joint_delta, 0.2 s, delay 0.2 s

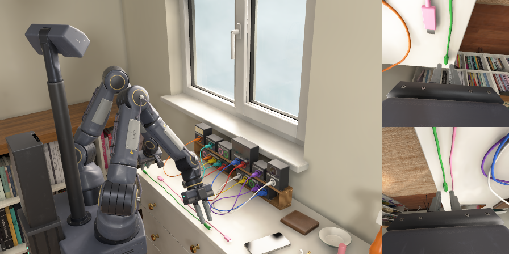R joints -57 55 -57 122 -15 34 114, 367 -254 37, -1 -55 -84, 100 -1 0, 21. L joints -38 41 -30 123 -48 46 144, 367 250 38, 0 55 -84, -100 0 0, 18. Torso joints 513. Base. Camera -314 -1280 927, 48 79 -39, 84 -54 -4

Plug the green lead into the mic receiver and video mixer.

R523537521502512461510500 L507542494506483451531500
